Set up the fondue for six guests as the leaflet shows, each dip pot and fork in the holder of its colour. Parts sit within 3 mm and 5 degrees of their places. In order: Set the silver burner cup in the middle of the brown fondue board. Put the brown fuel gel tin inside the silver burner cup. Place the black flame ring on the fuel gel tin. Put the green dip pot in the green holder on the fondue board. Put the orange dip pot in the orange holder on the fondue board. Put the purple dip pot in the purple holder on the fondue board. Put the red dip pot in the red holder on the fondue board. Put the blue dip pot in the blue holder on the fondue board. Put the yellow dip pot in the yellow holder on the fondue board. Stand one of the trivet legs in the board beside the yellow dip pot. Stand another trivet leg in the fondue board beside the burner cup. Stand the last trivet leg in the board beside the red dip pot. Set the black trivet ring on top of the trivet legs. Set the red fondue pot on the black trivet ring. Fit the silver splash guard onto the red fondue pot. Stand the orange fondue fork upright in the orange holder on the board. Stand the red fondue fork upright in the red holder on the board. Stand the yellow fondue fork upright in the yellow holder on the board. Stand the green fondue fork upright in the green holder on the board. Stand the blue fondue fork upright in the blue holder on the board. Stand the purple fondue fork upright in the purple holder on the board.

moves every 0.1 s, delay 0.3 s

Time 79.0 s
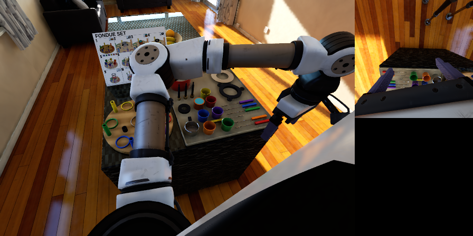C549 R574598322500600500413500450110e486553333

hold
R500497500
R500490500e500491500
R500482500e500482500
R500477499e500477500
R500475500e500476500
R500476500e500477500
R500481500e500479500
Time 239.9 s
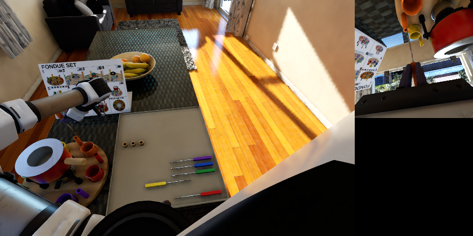C549 R386623353420560494507499400012e408556276

hold
hold
R498501500
R497503500501500500500
R497505500
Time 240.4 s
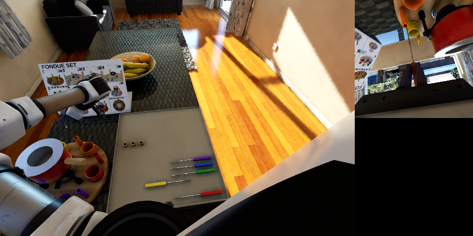C549 R383624354419557488513499401012e409557279

R499508501e498508500
R500515501
R500523500
R500526502499500500500
R500527503498500499500
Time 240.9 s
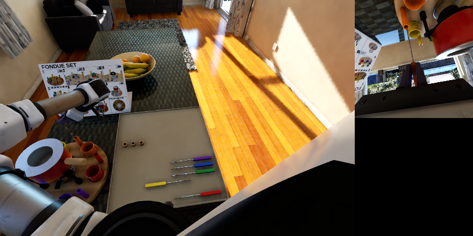C549 R382627354419557489513500401012e408559279

R500527504498500499500
R499525503498500500500
R500516502499500500500
R500507501
R500502500
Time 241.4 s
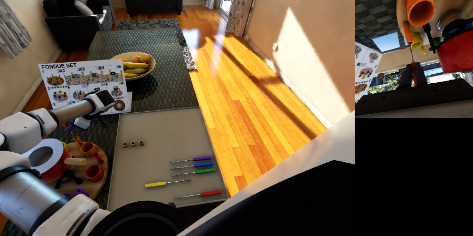C549 R382641355419558487513497401012e409567283

hold
hold
R500501500500500500500
hold
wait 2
R500500500
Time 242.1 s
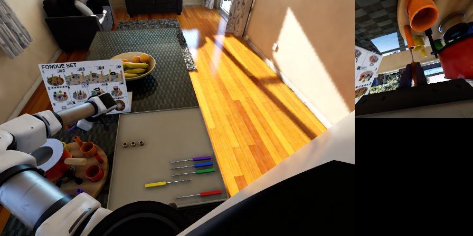C549 R382644356419557487514496401012e409570285

hold
hold
hold
R500500500500500500513
hold
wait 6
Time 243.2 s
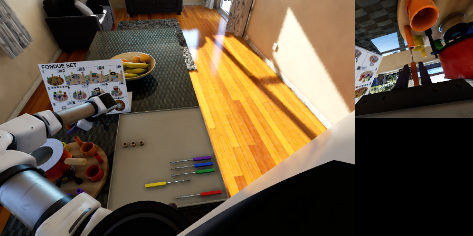C549 R382644356419557487514496401025e409570285

R507496501500500499500
R515492502500501499500
R523491501500504498500
R527493499500508496500
R528498496500512494500
R529502494500515492500
R528505493500516491500
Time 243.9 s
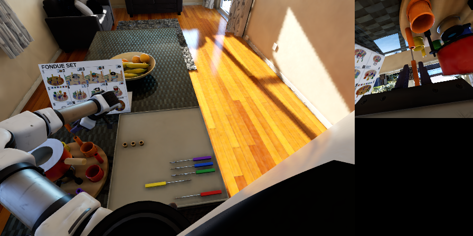C549 R388641356420558489511496401025e409568285

R528506493499516491500
R528506492498516492500
R528506492498517492500e494498480
R527507492498517492500
R527507491497516492500
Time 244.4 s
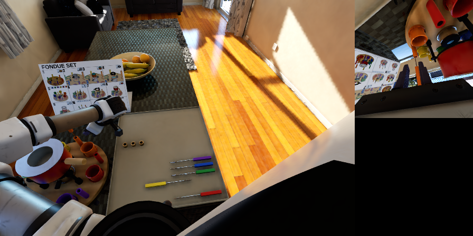C549 R402642353427568507486496401025e406563276

R528506491496516492500
R528506491496517492500
R527507491495517492500
R527507490495516493500
R528506490495516493500
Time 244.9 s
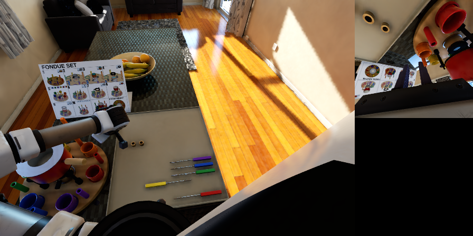C549 R419645348445580525453496412025e404561266

R528506489494517494500
R527506489494517494500
R527507489493516494500e500500497
R527507489493516495500
R527506489493517495500
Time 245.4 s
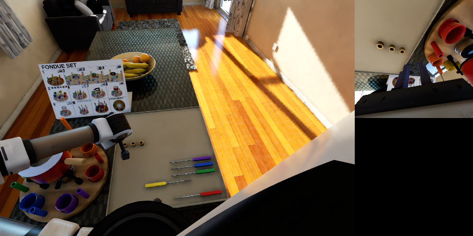C549 R434649343465588532427496432025e403559260

R527506488493517495500
R527506488492516496500
R527506488492516497500
R526506488492517497500
R526506488492517497500
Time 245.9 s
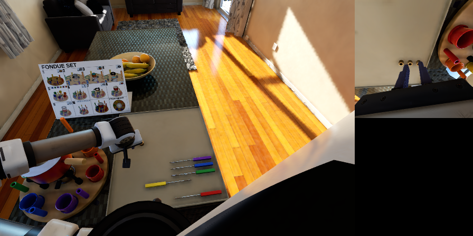C549 R449652337484595528409497458025e403558260

R526506488492516498500
R526506487491516499500
R525505487491516500500
R525505487492517500500
R525506487492517500500
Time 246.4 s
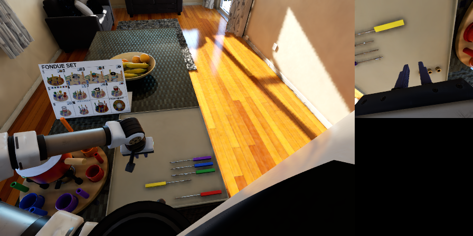C549 R463655330496599516401497489025e405557267

R524506487491516500500
R524505487491516501500
R524505487492517502500
R524506487492517503500e514509532
R524506487492516503500e519510534
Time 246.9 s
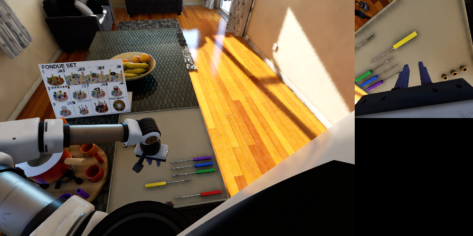C549 R477658323498600501402498520025e410558281

R523505488492516503500e522508534
R523505488492516504500
R523505488493516504500
R523505488493517505500
R522505488494517505500
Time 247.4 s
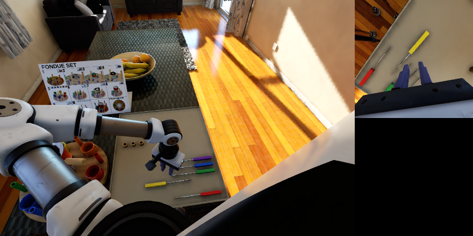C549 R490661315491599487414499550025e419561299

R522505488494516505500
R522505489494516506500
R523505489494517507500
R523505489495517507500
R522504489496516507500
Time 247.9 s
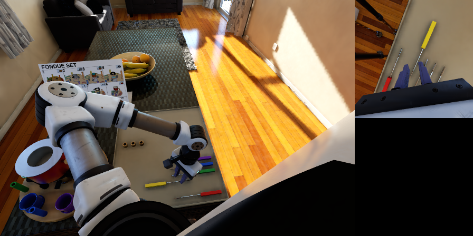C549 R502664309476595480433499575025e436566317

R522504490496516507500
R522505490496516507500
R521505490497516507500
R519504491498515507500
R517503493498512506500
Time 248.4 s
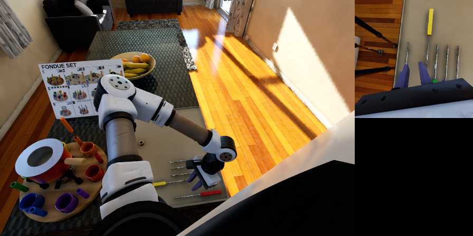C549 R514667303458589482460500592025e461572331

R512502496499509504500
R508502497500506503500
hold
hold
hold
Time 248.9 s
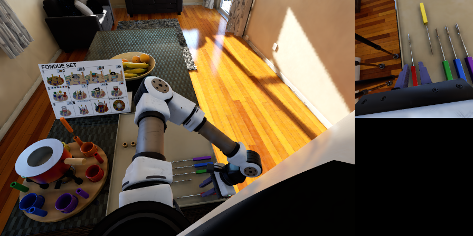C549 R523668299444583490483501598025e483577336

hold
R501501499
R501503498499501499500
R501505498
R500507499
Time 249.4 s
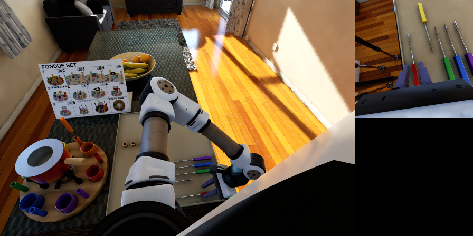C549 R525669299443581492486500599025e486578336

R500510500
R500512500
R501509500
R500505500
R500502500
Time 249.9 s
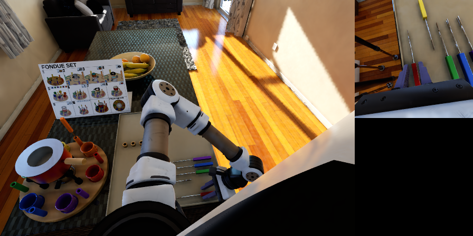C549 R525673298443582492487501599025e487580336

hold
R500500500500500500475
hold
hold
hold
hold
